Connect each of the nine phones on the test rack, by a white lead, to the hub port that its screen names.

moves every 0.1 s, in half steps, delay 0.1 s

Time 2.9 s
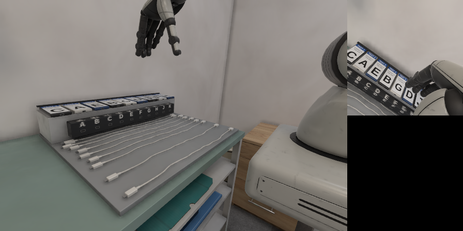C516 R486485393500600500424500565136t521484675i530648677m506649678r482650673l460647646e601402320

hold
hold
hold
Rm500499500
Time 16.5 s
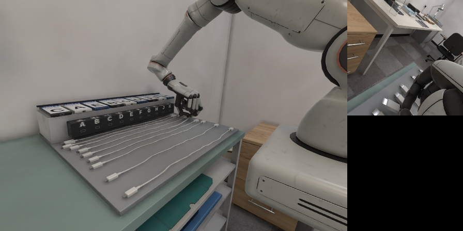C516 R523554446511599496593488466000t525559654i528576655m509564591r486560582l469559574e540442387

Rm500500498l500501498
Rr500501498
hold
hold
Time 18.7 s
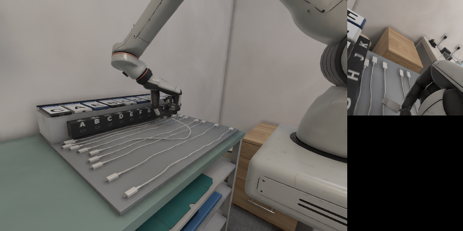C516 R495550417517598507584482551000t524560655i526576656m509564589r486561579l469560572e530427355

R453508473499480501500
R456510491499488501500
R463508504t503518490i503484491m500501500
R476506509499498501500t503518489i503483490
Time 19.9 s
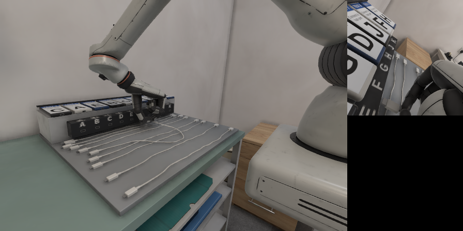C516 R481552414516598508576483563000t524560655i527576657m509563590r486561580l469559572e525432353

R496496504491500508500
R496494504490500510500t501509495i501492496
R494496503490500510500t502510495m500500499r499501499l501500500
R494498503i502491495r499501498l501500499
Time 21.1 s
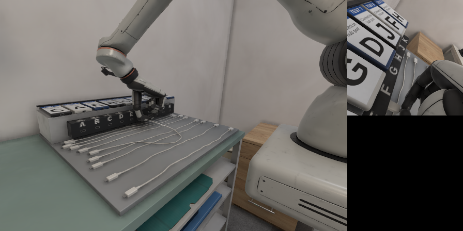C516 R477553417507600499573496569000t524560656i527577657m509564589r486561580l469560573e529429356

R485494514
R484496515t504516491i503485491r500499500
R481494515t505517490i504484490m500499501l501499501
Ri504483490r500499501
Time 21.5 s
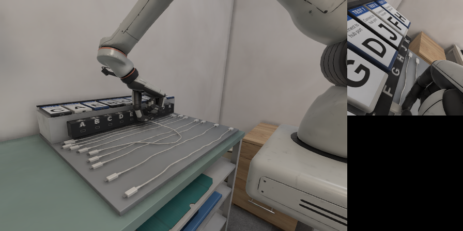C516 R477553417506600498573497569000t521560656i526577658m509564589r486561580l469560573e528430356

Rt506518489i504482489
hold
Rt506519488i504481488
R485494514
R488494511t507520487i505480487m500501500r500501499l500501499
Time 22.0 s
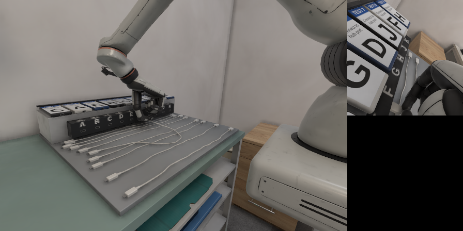C516 R477553417506600499573497568000t521561656i526577658m509563590r486560581l469559573e528430356

R493496507
R500496500
R510498493
R519500485499500499500
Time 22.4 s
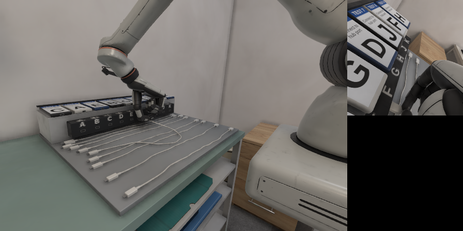C516 R477552417505600499572497569000t521560656i526577658m509564590r486561580l468560573e529428356

R523500481499502499500t506518489i504482489m500500499r500500499l501500499
R517498486t505514492i503486492m500501498r499501498
R512498492t505510494i502489494
Rm500500499
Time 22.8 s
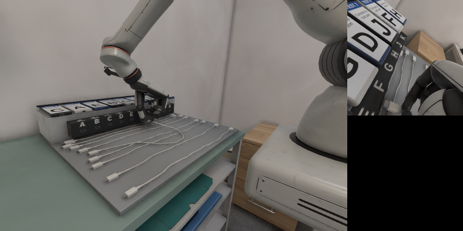C516 R480553414506600499573497569000t521560656i526577658m509564589r486561579l469560572e531427355

hold
hold
R498496504
R494494508
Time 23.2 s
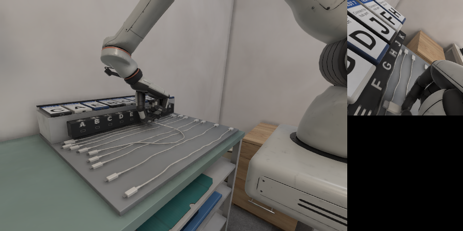C516 R481553414506600499573497569000t521560656i526576658m509564588r485562579l469560572e531426354

R491494511
R493494510
R494494508
R494496508
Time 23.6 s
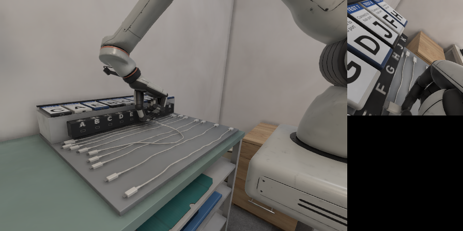C516 R479552416506600499573497568000t521560656i526576658m509564588r485562579l469560572e530428355

R494500505
R494500505
R496498504503504500500
R494500503506506500500
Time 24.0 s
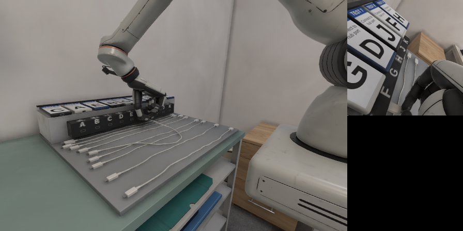C516 R477552418506600499573496568000t521560656i526576658m509564588r485562579l469560572e529429356

R493500504506504503500t505512494i502489494m500500501
R490498507504502502500t505514492i503487492
R488496511501502501500t505516491i503485491
R485498511t506517490i504483490
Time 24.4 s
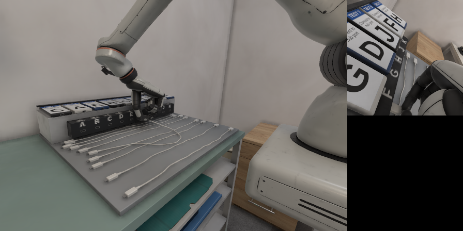C516 R476552418506600502576495565000t521560656i527577658m509564589r485562579l469560572e527431356

R485496514t506519489i503481489
R488498511t507521487i505480487
R490496510501498501500
hold
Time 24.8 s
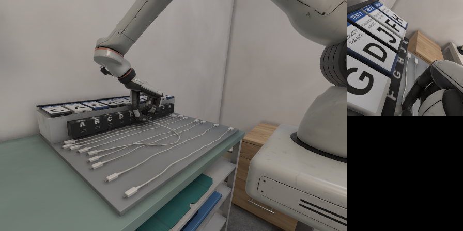C516 R475552419506600501576495565000t521560656i526577658m509564589r485562579l469560572e527432357

hold
R494496508
R497496506r500500501l500500501
Rt506513491i503486491m500500503r500499502l501499502
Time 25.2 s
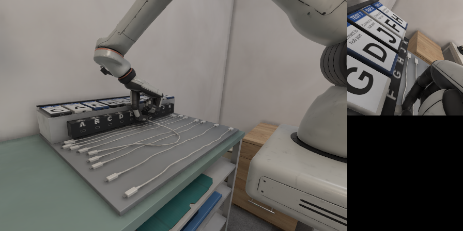C516 R475552419505600502576495565000t521560656i526577658m509564589r485562579l469560572e527431356

R497496506t504499497i501498496m500498509r501497509l501498504
Rt503489500i499507498m500496512r500498509l502497510
Rt504488501i499509500m499498511r500498506l501498506
Rt504488501i499509501m499500507r500500503l500499504
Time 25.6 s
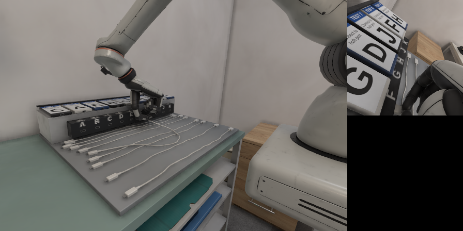C516 R475552419505600502576495565000t521555654i526580655m510561599r486559588l470557579e527431356

Rt505492500m500500503r500500503l500500502
Ri500501500m500501503r500500503
Rt500501500i500499500r500500503l501500502
Rt499503500r500499502l501500502
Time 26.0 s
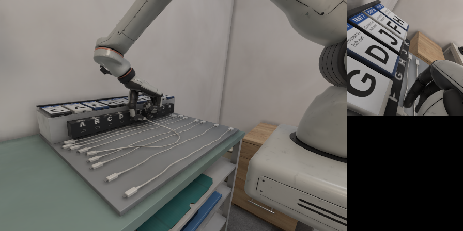C516 R474552420505600502576495565007t526545655i525586657m509561605r486559591l469556582e527431357

Rt498503500r500499502
R501496499i500499500l500499502
R503492497r500499501
R506484497
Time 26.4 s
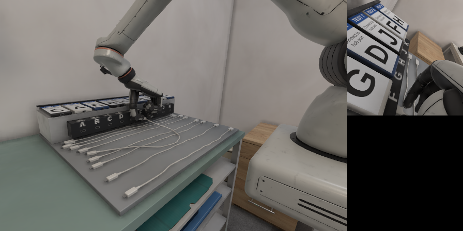C516 R474552419505600502576495565004t524548655i525585657m509562605r486558593l470556584e527431356

R509478495
R515470489
R519468485
R517474486500494500500
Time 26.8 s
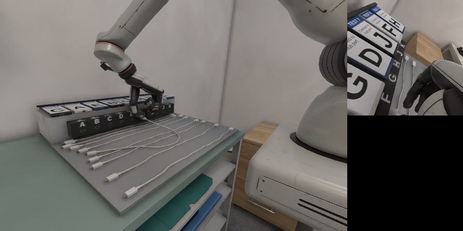C516 R476547417505600502575495565004t524549655i525585657m509562605r486557594l469555585e531427354

R510482485500488500500
R508482476501478499500
R508478465501470499500
R502480455501466499500
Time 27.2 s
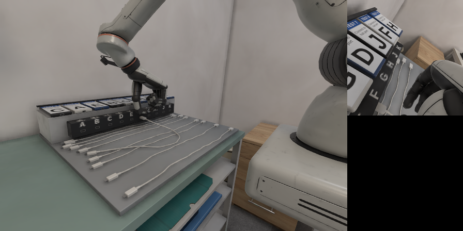C516 R478543413505600503567494574004t524549655i525585657m509562605r486557594l469555585e536420349

R492490450501462499500
R483498447501462499500
R481500447500462500500
R479500446500462500500
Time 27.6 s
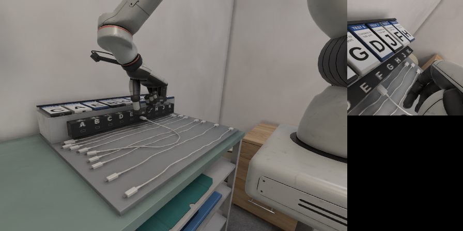C516 R476541404505600506546493588004t524549655i525585657m509562605r486557594l469555585e540416344

R481500447501464501500
R482502446501464501500
R481502447501462501500
R481504447500462500500
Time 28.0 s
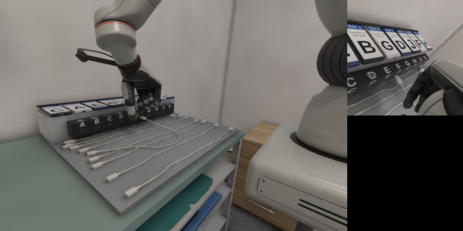C516 R471541392503600508519491598004t524548655i525585657m509562605r486557594l469555585e544413337

R481504447499464501500
R479508448500464503500
R479510448500462503500
R479510448500462503500
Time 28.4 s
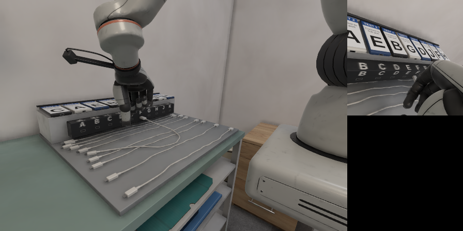C516 R465543379500600510487490599004t524548655i525585657m509562605r486557594l469555585e548410332

R480510450500462503500
R479512451500462503500
R479514454500462503500
R480518467500464503500
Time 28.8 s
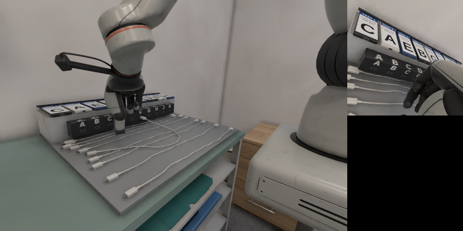C516 R459546368497599511459489590004t524548655i525585657m509562605r486557594l469555585e549410330

R482522481500468503500
R488522493499476501500
R493516498499484501500
R499508501
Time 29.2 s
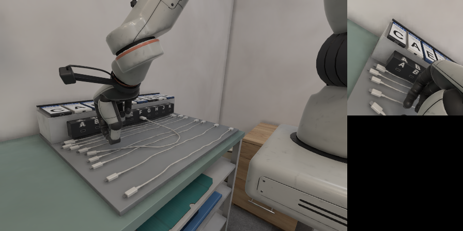C516 R455551363494599510441488580004t524548655i525585657m509562605r486557594l469555585e548410330

R501500501500498503500
R501498501
hold
R500500500
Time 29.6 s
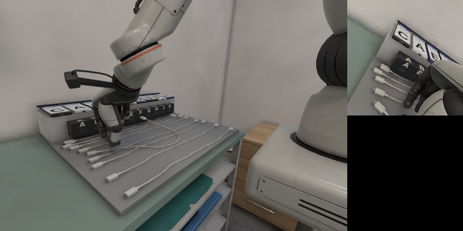C516 R455552363493599510438488578004t524548655i525585657m509562605r486557594l469555585e547411331

R496506496500492500500
R490516490500484500500
R488526487500478500500
R486532485499478501500
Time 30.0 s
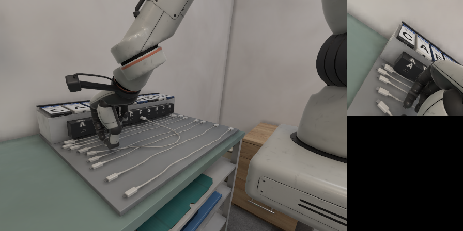C516 R453555362493599509432488573004t524548655i525585657m509562605r486557594l469555585e544412331

R492532491499484501500
R497526497
R501518499
R501518501
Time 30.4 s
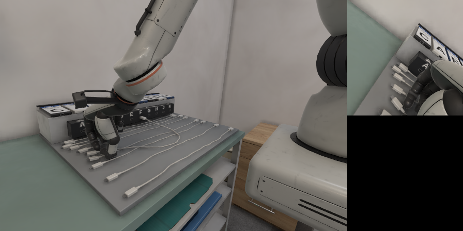C516 R451560360492599508426489566003t523549653i525585657m509562605r486557594l469555585e541414332

R501518501i500498499m500500499
Rt502503500i501495498m500500497r500500497l501501498
Rt503509498i502489495m500499495r500500496l501501496
Rt504515495i503484492m500500495r500500496
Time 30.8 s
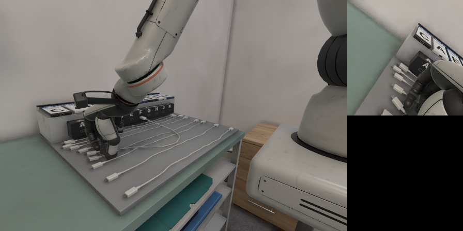C516 R451560360491599508426489566003t523549652i526584656m509562604r486557593l469555584e541414332

Rt504516495i503486493m500500495r500500496l501501496
Rt503514496i501491496m500500496r500500496l501501496
Rt503514497i501491497m500500496r500501496
Rt503513497i501492497m500500496r500501496l500501497
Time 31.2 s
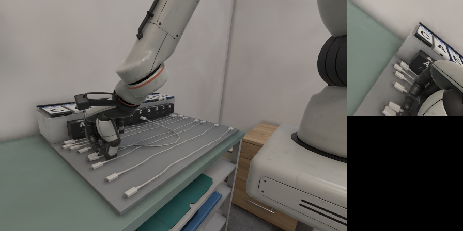C516 R452561359492599507425489566000t524554650i527574652m509562597r486557587l470557578e541414332

Rt503511498i501494498m500500496r500501496l500501497
Rt502509499i500496499m500501496l500501497
Rt502506500i500498500m500501498r499502498l500500499
Rt502503501i500500501m500501501r499501501l500500501
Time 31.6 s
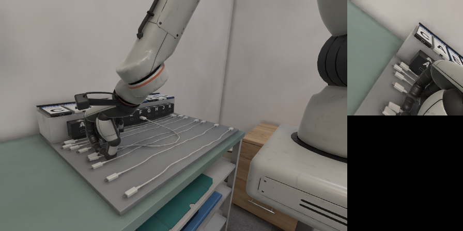C516 R451561359492599508426489566000t523554651i527574653m509562592r486558583l470558575e541414332

Rt502502502i500502502m500500504r500501503l500499503
Rm500499505r500499504l501499504
R498504504i499502501m500499505r500499504
R498494504m500500504l501499502
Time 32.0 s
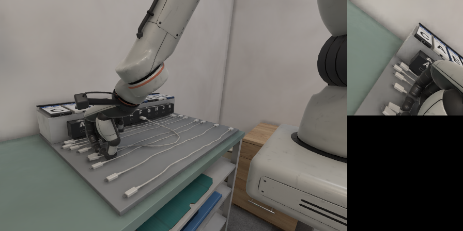C516 R451561359492599508426489566000t523554652i527575654m509562596r486558586l469557578e541414332

R498484504t501503501i499500500r500500502
R500474503i500498500r500500501
R504466499501500501500t500503499i500497499m499500500
R507464496t500500501i500500501m499500506r500499506l500499505
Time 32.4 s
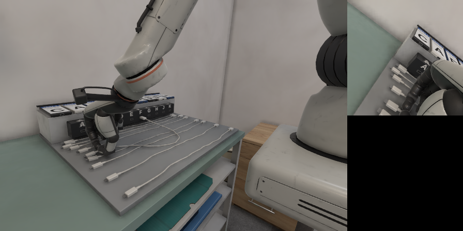C516 R451557360492599508426488566000t525556653i526576655m509562599r486558588l470556580e545412332

R506476497t500503501i500497501
R504492502
Rt500504500
Rt500505500i501495499
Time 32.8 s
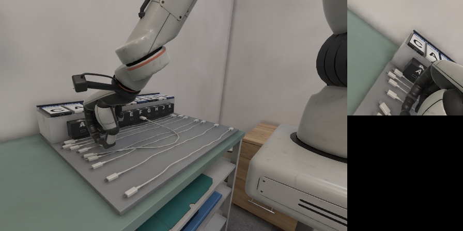C516 R452553359491599509426488566000t524557655i526576657m509562604r486557594l469555584e547411331

hold
R504496504t500495499i499505499
R508494512t500490500i499509498m500500501
R512494516
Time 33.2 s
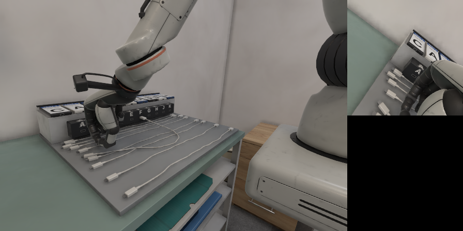C516 R452552361491599509426488566000t524554655i526579657m509562605r486557594l469555584e548410332

R512494519t500494500
R509494516
R507496510
hold
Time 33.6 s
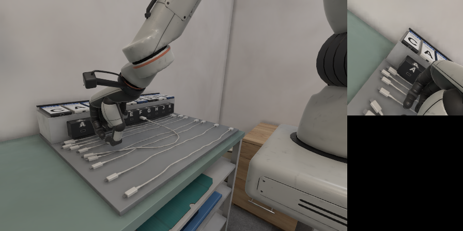C516 R454552364491599508426488566003t524549655i526584656m509562606r486557594l469555585e549410333

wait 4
R501498501
hold
R501498501
hold
hold
hold
R500498497 B500499500
R499498496 B500497500
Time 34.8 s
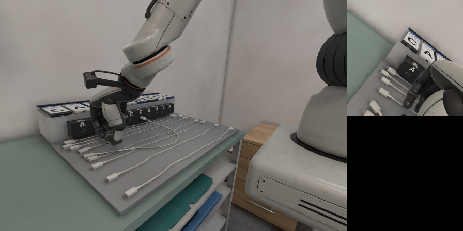C516 R454552364491599508426488566003t524549655i526584656m509562606r486557594l469555585e549410333

R497498494 B500496500
R495498494 B500494500
R493498490 B500493500
R492498488 B500492500
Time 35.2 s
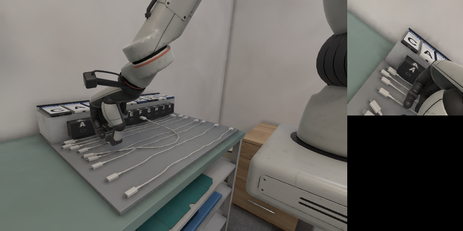C516 R454552364491599509426488566003t524549655i526584656m509562606r486557594l469555585e550410334

R489498485 B500491500
R488500484 B500489500
R486498483 B500488500
R486498483 B500487500
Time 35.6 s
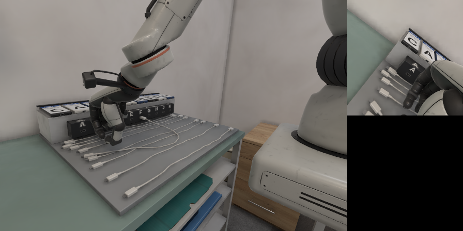C516 R454552364491599509426488566003t524549655i526584656m509562606r486557594l469555585e551411336

R485498478 B500486500
R484498477 B500485500
R482498478 B500485500
R482498478 B500485500
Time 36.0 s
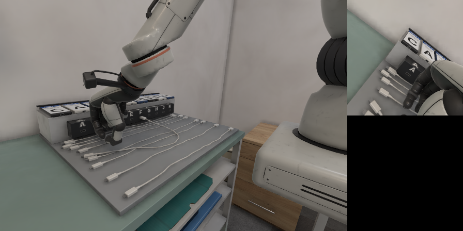C516 R454552364491599509426488566003t524549655i526584656m509562606r486557594l469555584e553412339

R481498477 B500484500
R482498475 B500483500
R482498475 B500483500
R481498477 B500483500
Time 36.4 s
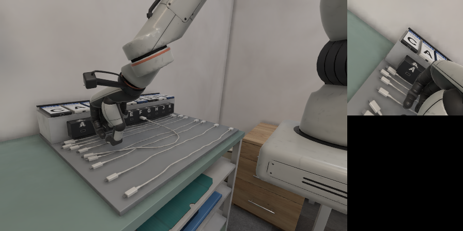C516 R454552364491599509426488566003t524549655i526584656m509562606r486557594l469555585e555414343

R480498475 B500483500
R482498475 B500484500
R482498478 B500485500
R482498478 B500485500
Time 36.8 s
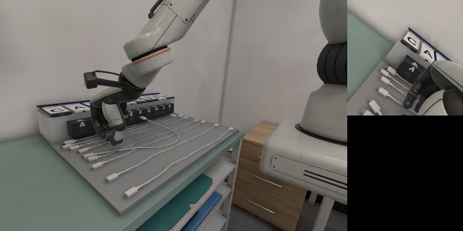C516 R454552364491599509426488566003t524549655i526584656m509562606r486557594l469555585e556415345

R482498478 B500485500
R485498478 B500486500
R487498480 B500487500
R486496483 B500488500
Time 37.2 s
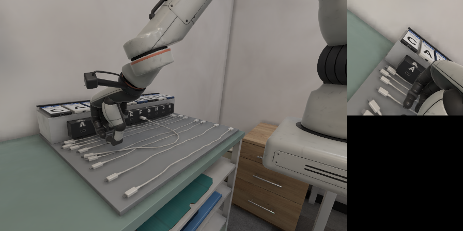C516 R454552364491599508426488566003t524549655i526584656m509562606r486557594l469555585e559417348

R488498484 B500489500
R491498487 B500490500
R492498488 B500491500
R493496490 B500492500
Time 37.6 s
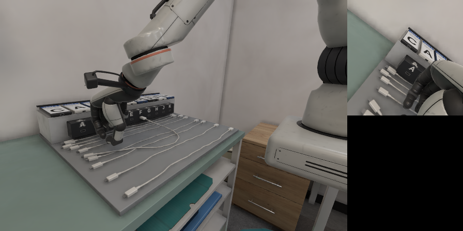C516 R454552364492599508426488566003t524549655i526584656m509562606r486557594l469555585e560419350

R495498491 B500494500
R496498493 B500496500
B500497500
hold
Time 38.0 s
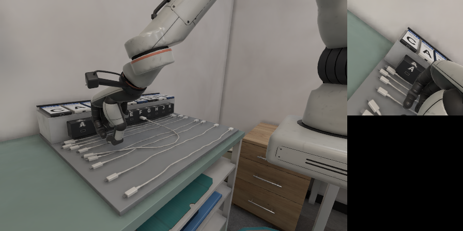C516 R454552364491599508426488566003t524549655i526584656m509562606r486557594l469555585e560419351

R501498501
hold
hold
R503498500
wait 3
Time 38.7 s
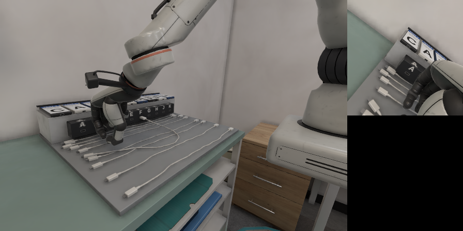C516 R454552364491599508426488566003t524549655i526584656m509562606r486557594l469555585e561419351

R504484504500506500500t500498499i499502500
R507466507500512500500
R520450509499522499500t500498500
R536448513499530499500
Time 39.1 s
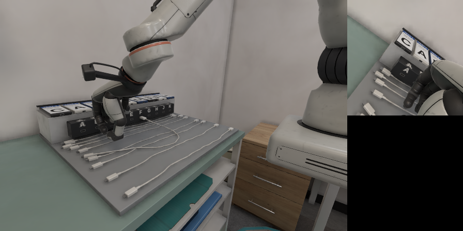C516 R456546365492599509432488573006t524547654i525586656m509562606r486557594l469555585e564417351

R562464513497534497500
R585486511497536497500
R596504506497538497500
R598516502499538496500
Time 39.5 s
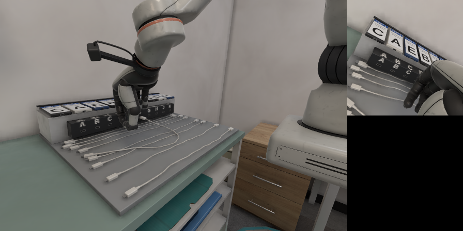C516 R472542367495600508454491588006t524546655i525586656m509562606r486557594l469555585e571412351

R586528504499536496500
R569534509499534496500i500501500
R542534513499526496500
R518526511499516496500
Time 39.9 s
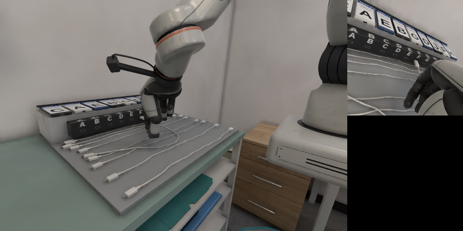C516 R487548369497600507476492597007t524546655i525586656m509562606r486557594l469555585e571413349

R507512507
R504504504
hold
hold
R501508501500502500500
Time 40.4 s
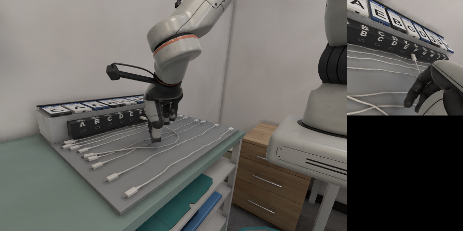C516 R487550370499600507479493597007t524546655i525587656m509562606r486557594l469555585e569414349

R503520500
R503532500
R503538500
R501534501
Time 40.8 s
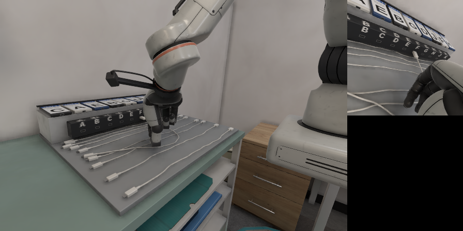C516 R487556370499600507480493598007t524546655i525587656m509562606r486557594l469555585e565416348

R501524501
R501514501
R503510500
R503508500
